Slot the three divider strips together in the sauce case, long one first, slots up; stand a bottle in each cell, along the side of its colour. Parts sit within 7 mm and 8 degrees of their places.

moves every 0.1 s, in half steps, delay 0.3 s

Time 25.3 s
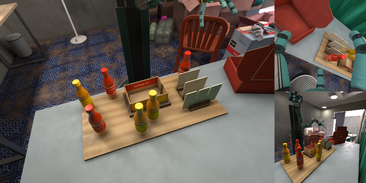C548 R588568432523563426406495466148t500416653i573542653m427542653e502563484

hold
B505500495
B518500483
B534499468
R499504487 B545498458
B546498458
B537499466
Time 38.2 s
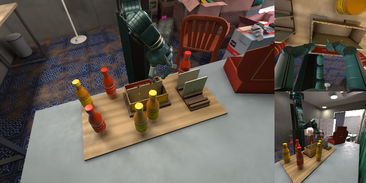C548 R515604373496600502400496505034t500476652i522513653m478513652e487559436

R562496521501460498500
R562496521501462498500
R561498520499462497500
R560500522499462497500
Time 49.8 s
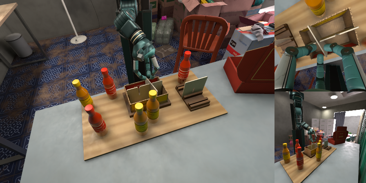C548 R503605376514595471420528553023t500480652i517510652m483510652e482565466

R503522499500504500500t500508500i494496500m507496500
R504506500500510500500t500502499i498499499m502499499
R505500503500516500500t500509496i488493494m512493494
R507500504500518500500t500503500i498499500m502499500
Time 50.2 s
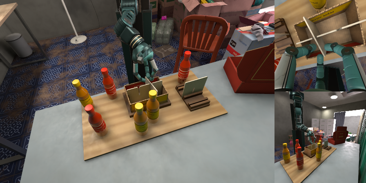C548 R502613379515594469419530550021t500482652i516509652m484509652e482564472

R508502503500518500500t500502502
R504500500500514500500t500500502i505503503m494503503
R503500499500508500500t500500499i498499499m501499499
Rt500509495i488493494m512493494
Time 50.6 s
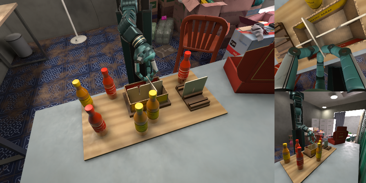C548 R503613379512594468425529559008t500488651i511506650m490506650e482564474

Rt500516491i479488487m522487487
Rt500493502i505503502m494503502
Rt500486503i510506502m487507503
Rt500483503i512507503m485509504
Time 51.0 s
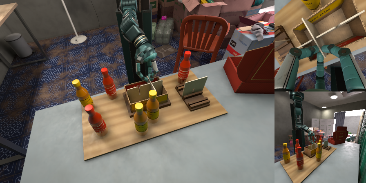C548 R504613379510594467428529563004t500490650i510506651m492505650e482564475

Rt500491501i508504501m491505502
Rt500499500i501501500m498501500
Rt500503500
Rm502499500
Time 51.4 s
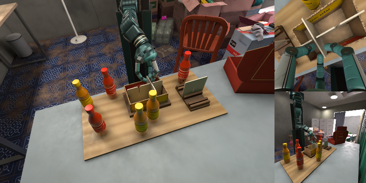C548 R504613379510594467428529563030t500476653i520512653m480511653e482564475

hold
hold
R500480500500498500500t500497500i502501500m498501500
R503462499500494500500t500496500i503502500m497502500
R511460498501484503500
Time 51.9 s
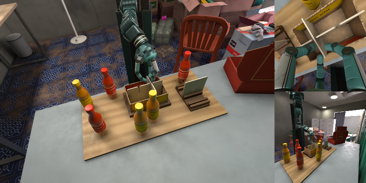C548 R504613379510594467428529563026t500479653i519511652m482511653e482564475

R524468496502472504500
R535476494502466504500
R540482493502464504500
R541488491502464504500
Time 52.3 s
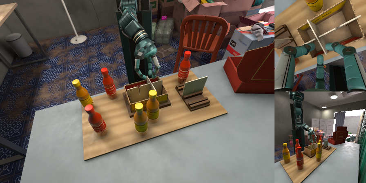C548 R505607379511594468424529558032t500476653i521512652m479512653e482564474

R543492492503462502500
R545494493503462502500
R543494492502464504500
R543494492502464504500
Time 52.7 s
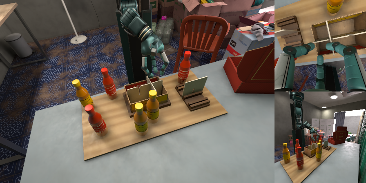C548 R513603378516595473411525537033t500475653i522513652m479512653e482565465

R545496493502464504500
R546498491503464502500
R546498491503464502500
R545496493502464504500
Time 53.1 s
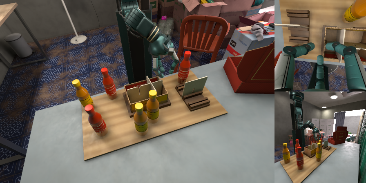C548 R523601377519596480403522512033t500475653i522513652m479512653e484564454

R545498493502464504500
R543500492502464504500
R544500490502464504500
R546500491502464504500
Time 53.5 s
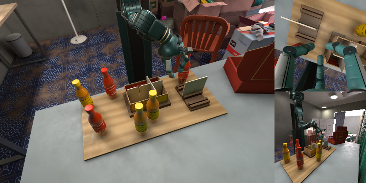C548 R534601375521597488403519482033t500475653i522513652m479512653e489561440

R546500491502464504500
R545502493502462504500
R543504492503464502500
R543506492503466502500
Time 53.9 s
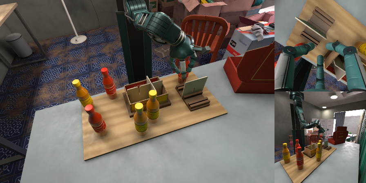C548 R542601374521598494410517460033t500475653i522513652m479512653e494557432

R540506493502466504500
R529510495501474503500
R518512497501482503500
R507508500500490500500
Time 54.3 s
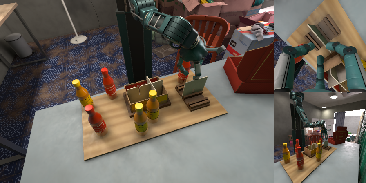C548 R553602372518598503426516435033t500475653i522513652m479512653e504547418

hold
hold
hold
R498516499
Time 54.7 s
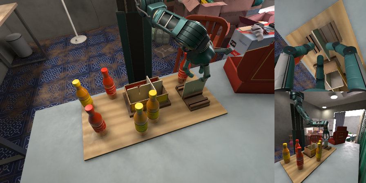C548 R557604372517598505434515426033t500475653i522513652m479512653e506544415

R496534500501502503500t500504500i498499500m503498500
R496542500t500506500i496498500m505497500
R498542499
R500532500t500506500i496497500m505497500
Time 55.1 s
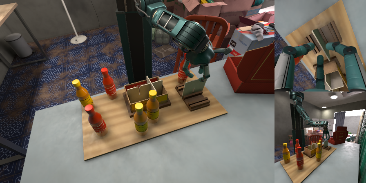C548 R556606372517598505434515427033t500475653i522513652m479512653e507544415

R500520500t500506500i496497500m505497500
R500510500t500506500i496497500m505497500
Rt500506500i495497500m505497500
Rt500506500i495497500m505497500
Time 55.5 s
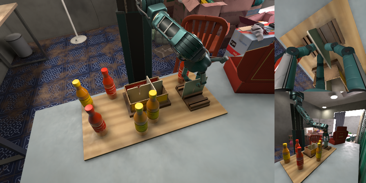C548 R556614372516599505433515427021t500482653i518510653m484509653e507542413

Rt500506500i495497500m505497500
Rt500506500i495497500m506497500
Rt500501499i499500499m506497499
Rt500506496i492496495m507496495
